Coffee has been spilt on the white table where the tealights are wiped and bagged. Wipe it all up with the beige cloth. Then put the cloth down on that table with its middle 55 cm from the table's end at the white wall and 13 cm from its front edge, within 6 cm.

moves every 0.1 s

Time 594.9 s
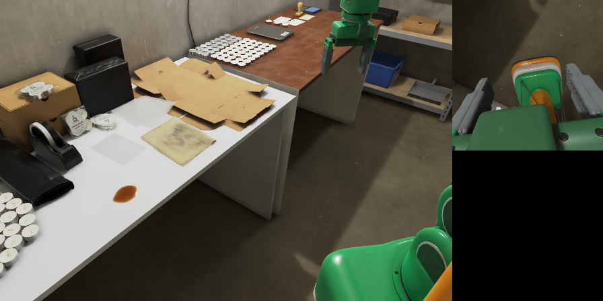C538 R581599466499600501599501511094e587492412

hold
R492500501500496500500
R480500502501491500500
R467500503503483500500
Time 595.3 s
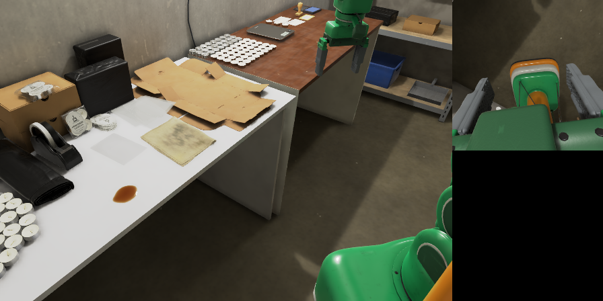C538 R575599467499600502598500521094e584492412

R457500505504476501500
R452500506504471502500
R450500506504468503500
R451500506504466503500
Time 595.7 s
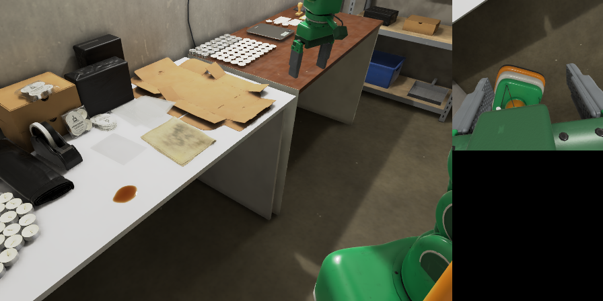C538 R557599469496600506583500556094e576493412

R453500505504466504500
R455499505504466505500
R456499504503466506500
R456499504502466506500
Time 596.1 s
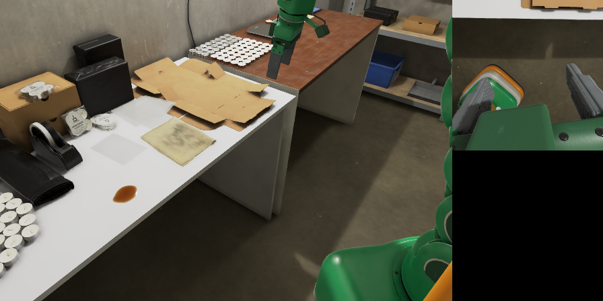C538 R535599471485599506540500592094e571496416

R457499503502466505500
R457499503502466506500
R457500503501466506500
R456501502500466506500
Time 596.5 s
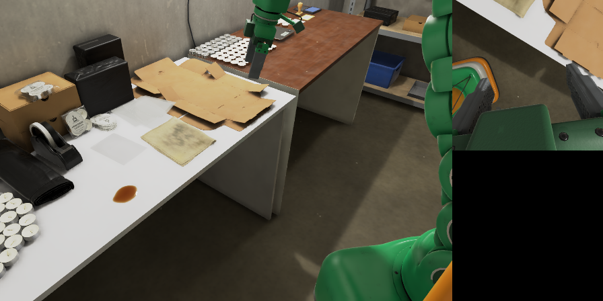C538 R516599471477597497490500599094e565502422

R455499503499466506500
R456500501498468505500
R456501501498470505500
R456500502498471505500
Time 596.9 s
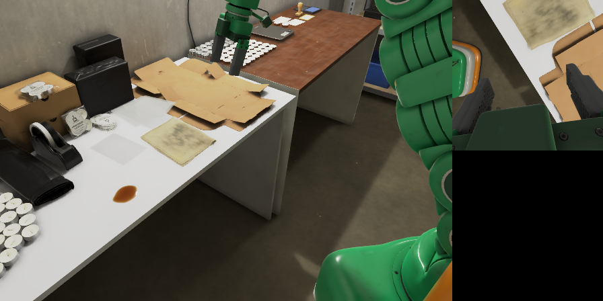C538 R497598472474595482445501584094e550511429

R459501503498474504500
R462501503499478503500e460520514
R467500502499484502500e469515514
R475502500498488502500
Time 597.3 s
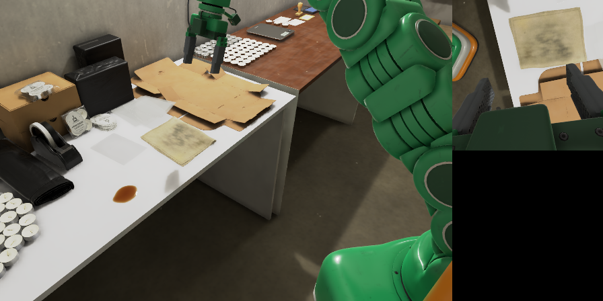C538 R484598473478594473424501565094e532520435

R486500500499494502500
hold
hold
R500499501
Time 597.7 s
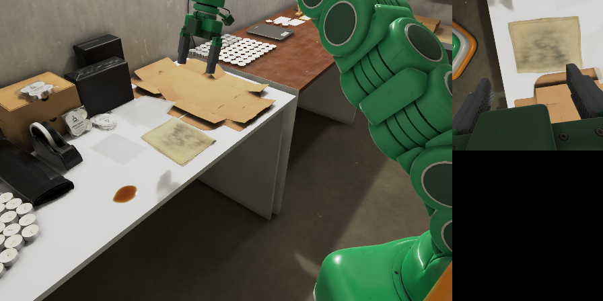C538 R480599473478593471421500561094e529523436

hold
hold
R500499500
hold
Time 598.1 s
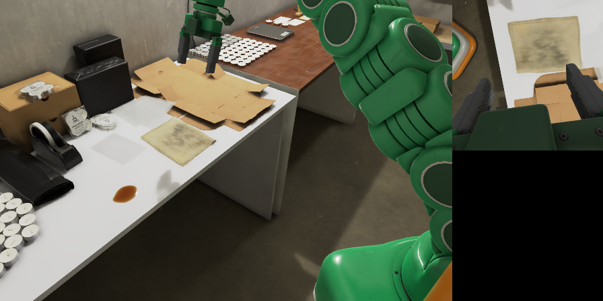C538 R480598473478593472421500561094e529523436

hold
hold
R493508500501500499500
R485519499503500498500
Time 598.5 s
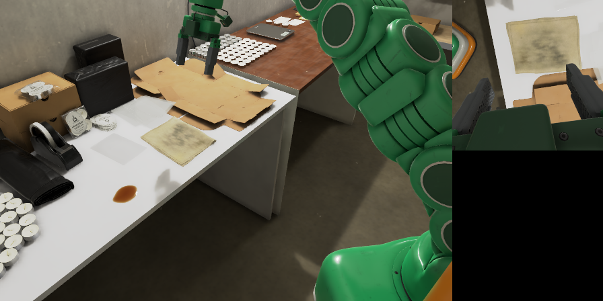C538 R478601473479594473421500561094e528524436

R478531497505501496500
R476540497507503494500
R477549498510503493500
R480555497511503492500
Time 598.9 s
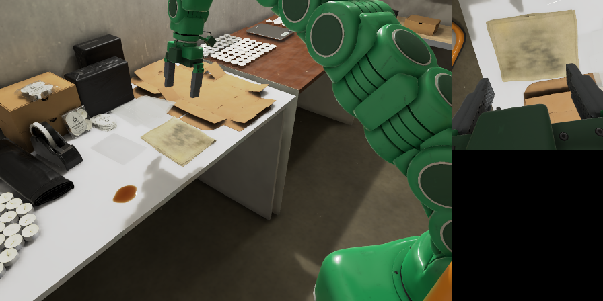C538 R468619472487598484423500564094e517531433

R484558498511503491500
R488559499510503491500
R493555500509503493500
R497547500507502495500
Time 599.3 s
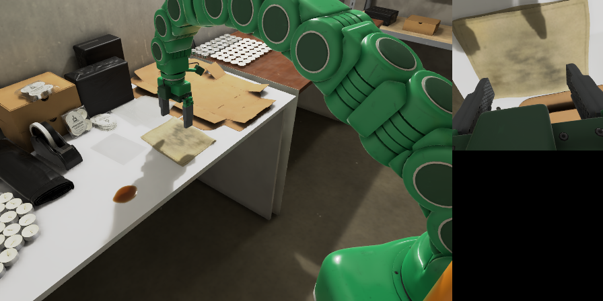C538 R463643472499600497426501567094e504544429

R498535500505501497500
R500525500
R500513500
hold
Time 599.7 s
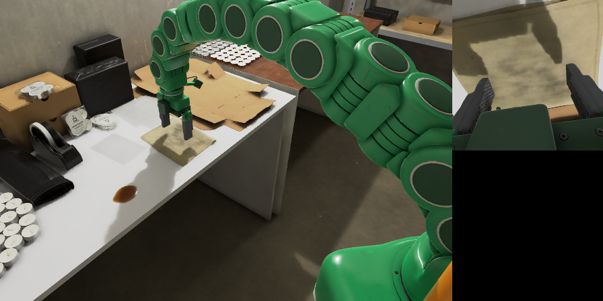C538 R463652472500600500426500567094e501551428

hold
hold
hold
R501501499
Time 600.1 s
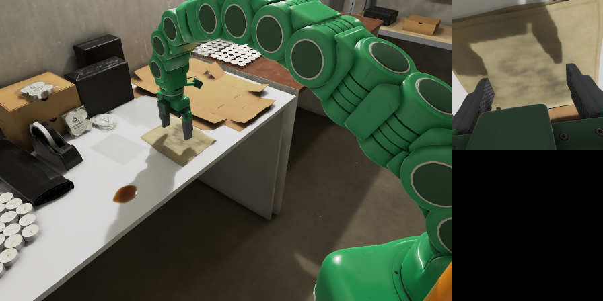C538 R463652472500600500426500567094e501551428

R501501498
hold
hold
hold
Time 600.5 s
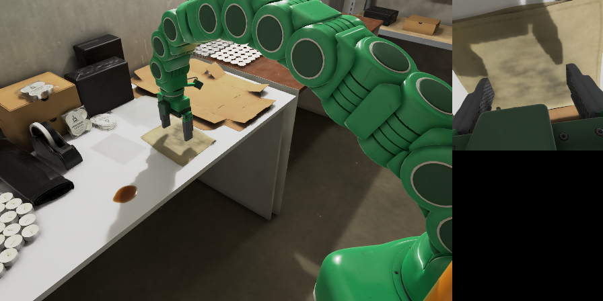C538 R463652471500600500426500567094e501550428

R500504500
R501512500499501500500
R501516500
R501515499
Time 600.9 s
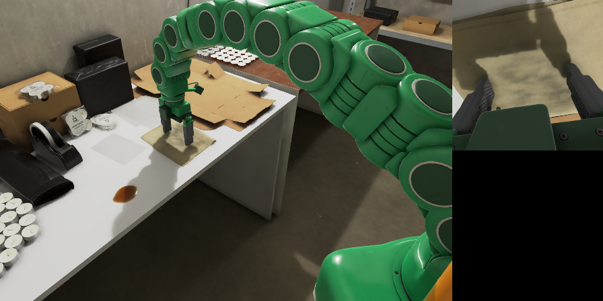C538 R463657471500600499427501568094e501554429

R500510499
R500505500
hold
R500503500
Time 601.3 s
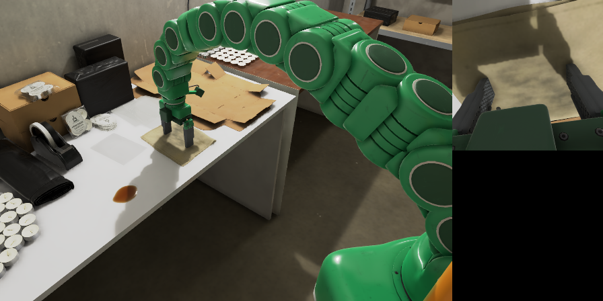C538 R463659471499600500427499568094e501554429

R500502500
hold
R500501500
hold
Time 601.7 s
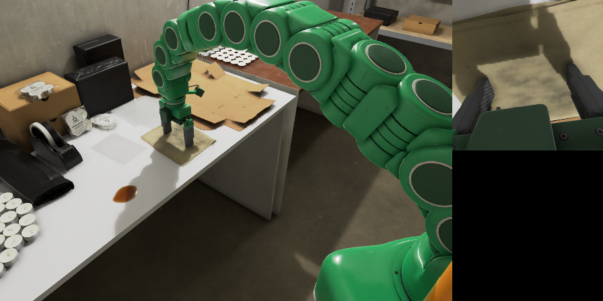C538 R463658471500600500427500568094e501554429

R501502499499500500490
R503502498500500500490
R505502497500500499490
R505501496499500499490
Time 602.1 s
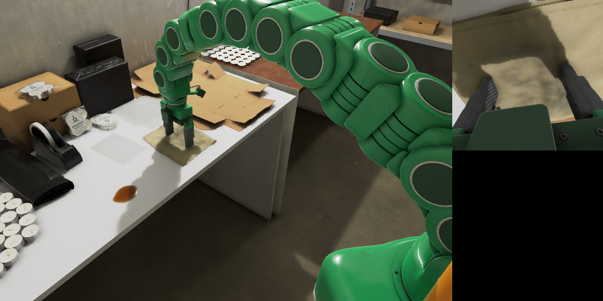C538 R465659470500600500427500568081e501554429

R505502496499500500490
R505502496499500500490
R505502496499500499490
R505502496500500499490
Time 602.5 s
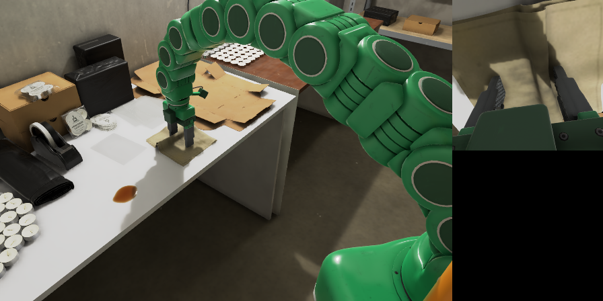C538 R466659469499600500427500568057e503552429

R506502495500500499490
R506502495499500500490
R505502496499500500490
R504502496500500499490
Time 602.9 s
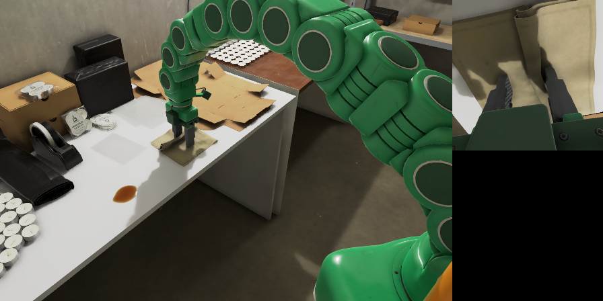C538 R469659467499600500427500568037e504550428

R504501496500500499490
R505501497499500500490
R505501497499500500490
R505501496500500499490
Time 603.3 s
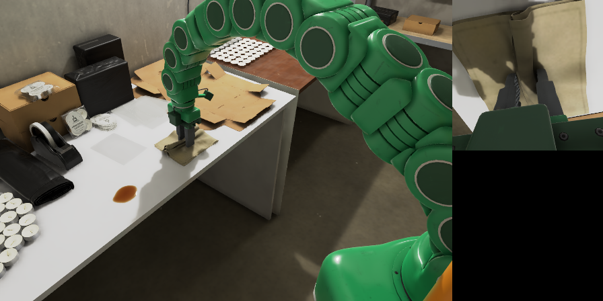C538 R470659466499600500427500568018e505549427

R505501495500500499490
R505501495500500500492
R504501497499500500493
R502501499499500500495
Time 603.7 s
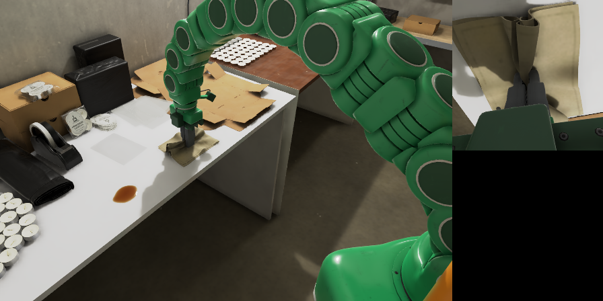C538 R472659464499600499427500568006e506548426

hold
hold
hold
hold
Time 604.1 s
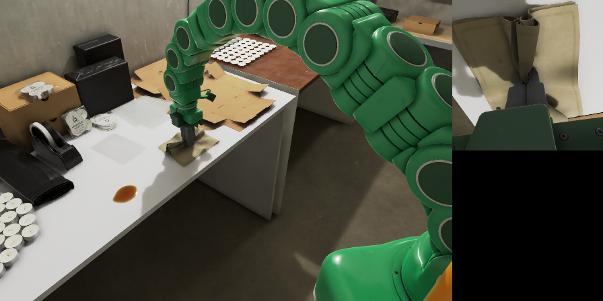C538 R472659464499600499427500568005e506548427

R501502499
R500501492501500499500
R499501482
R493501471
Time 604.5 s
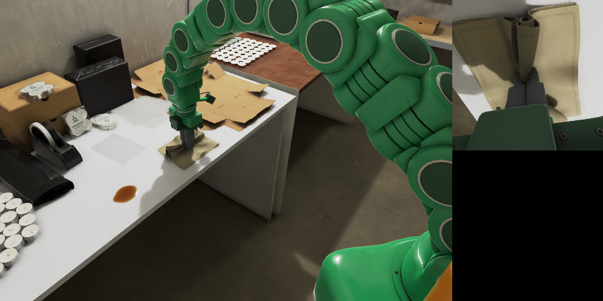C538 R472659461500600501427500568005e505546424

R486501463
R480501460
R476501462
R475501462
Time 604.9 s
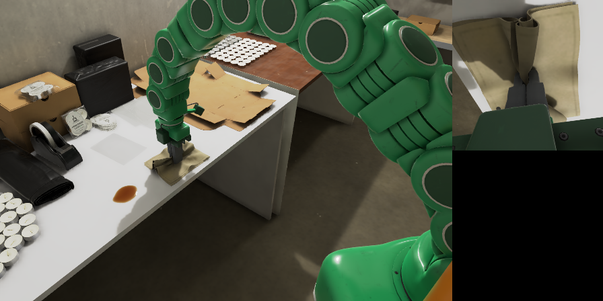C538 R463659443500600501427500568005e498543413

R475501463
R475501462
R475501462
R474502462
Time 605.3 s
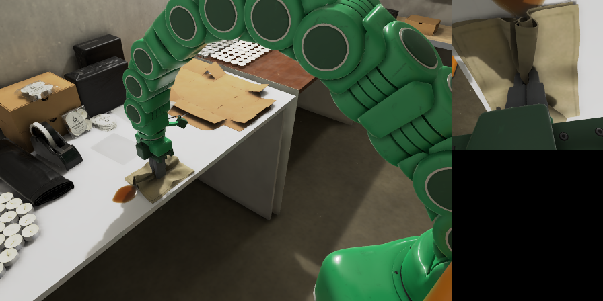C538 R453659427500600501427500568005e490542400

R474502463
R473502463
R472501463
R471502464
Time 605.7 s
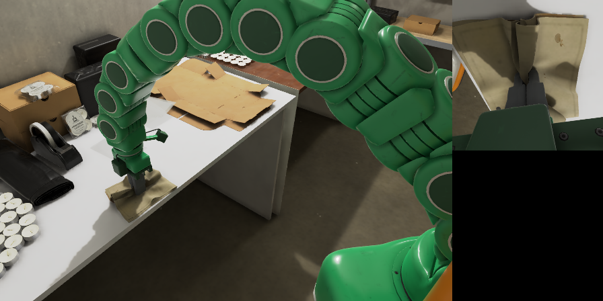C538 R442659411501600500427500568005e482543388

R471502466
R469502468
R468502472
R474502482
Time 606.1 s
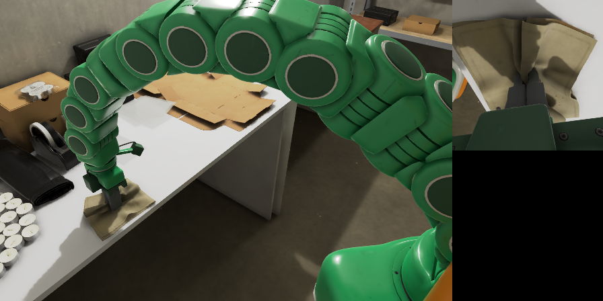C538 R431659399501600500427500568005e475546378

R483501494
R490501504
R495501512
R506501523
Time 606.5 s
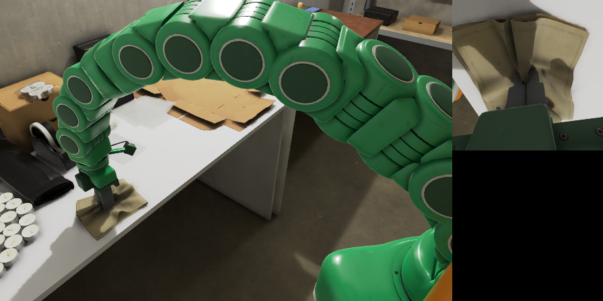C538 R426659401500600500427500568005e473548379

R517501531
R528501532
R533501528
R529501519
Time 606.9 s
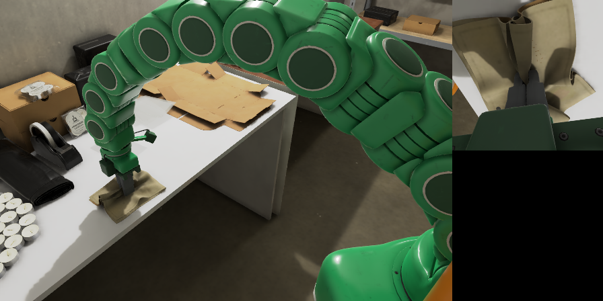C538 R436659412499600500427500568005e479546388

R521500508
R513500499
R504500494
R494500484
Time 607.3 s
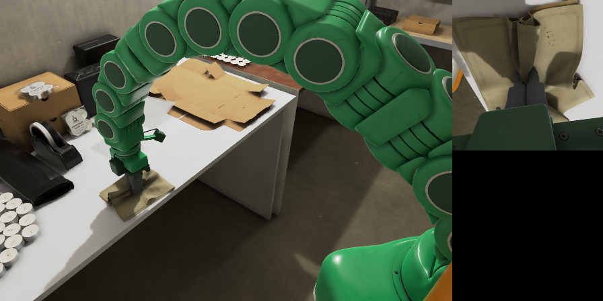C538 R441659412500600500427500568005e482544388

R484501473
R476501469
R471501470
R473501478
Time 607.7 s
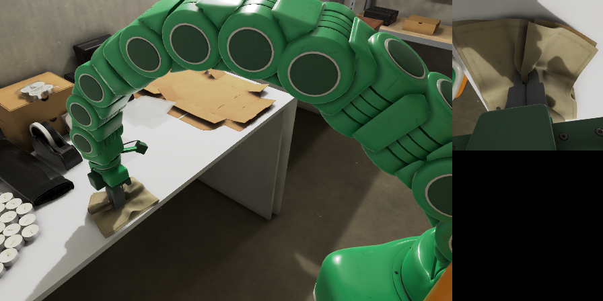C538 R431659400501600500427500568005e476545379

R478501487
R485501498
R491501506
R501501518
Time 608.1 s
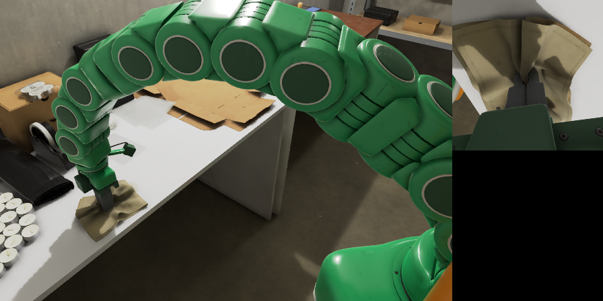C538 R426659400500600500427500568005e472548378

R510501528
R522501530
R533501528
R538501527
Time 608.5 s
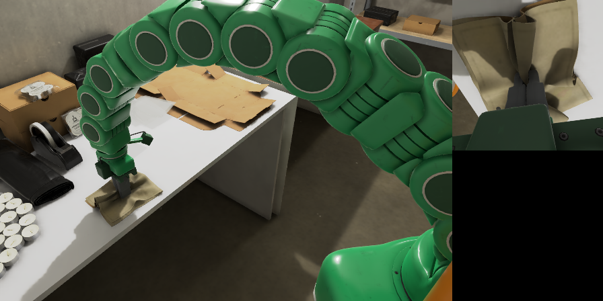C538 R436659411499600500427500568005e478546386

R537501527
R533500532
R526500537
R519500536
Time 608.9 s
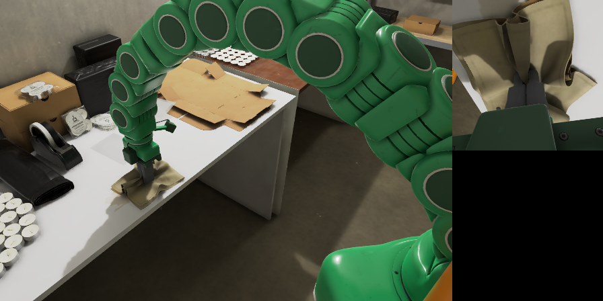C538 R448659425500600500427500568005e486544397

R514501532
R510501525
R508500518
R505500511
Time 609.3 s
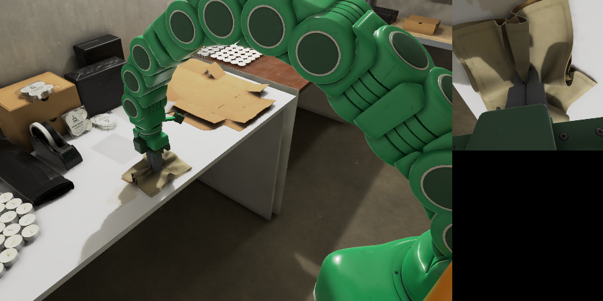C538 R452659435500600500427500568005e490545404

hold
hold
hold
R501498500500500500518
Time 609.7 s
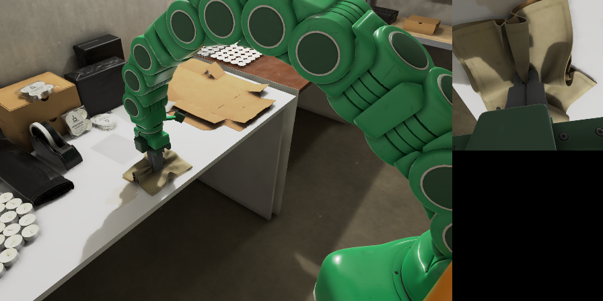C538 R452659435500600500427500568005e490545405

R501496500500500500532
R500494500
R500490501500500500526
R500479501
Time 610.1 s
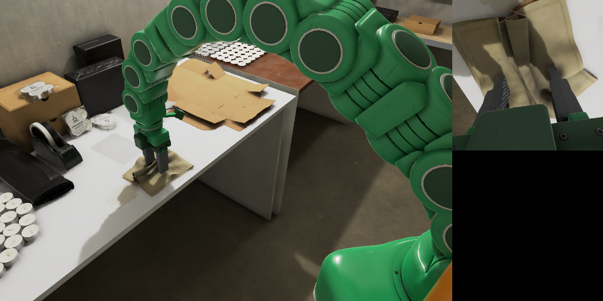C538 R452656435500600500427500568051e491543405

R500468500500500500524
R499457500
R499450500500500499528
R500448500
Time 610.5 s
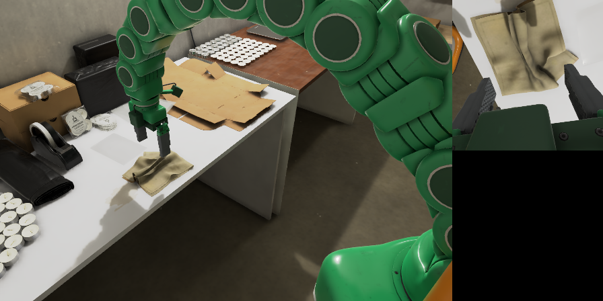C538 R452636435500600500427500568094e494531402

R500452501500500500500
R500463500
R499475500
R499487500
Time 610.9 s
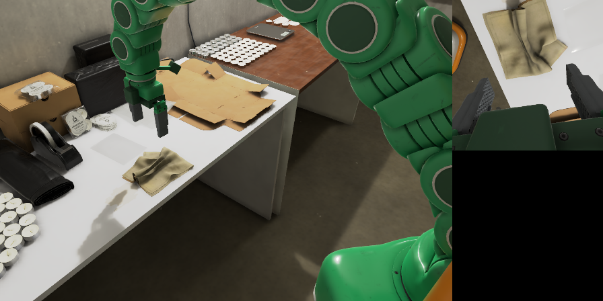C538 R452622435500600500427500568094e498521399

R500495500
hold
hold
hold
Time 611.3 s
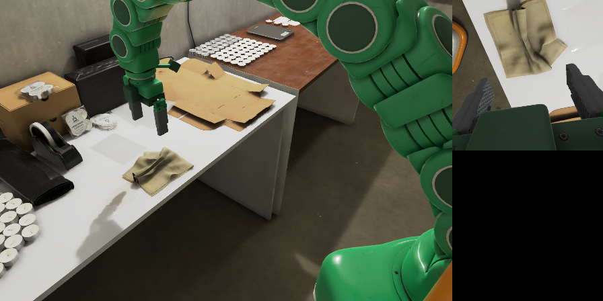C538 R452621435500600500427500568094e498521399

hold
hold
hold
hold
